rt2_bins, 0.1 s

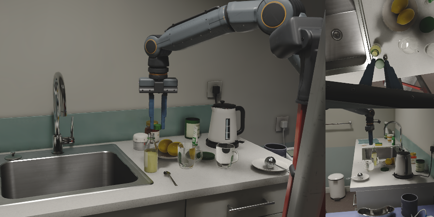R 407 566 176, 1 0 -100, 18 -98 0, 26. Camera -905 429 513, 97 9 -20, 10 -100 2

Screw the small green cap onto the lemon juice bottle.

0 125 131 127 128 127 129 255
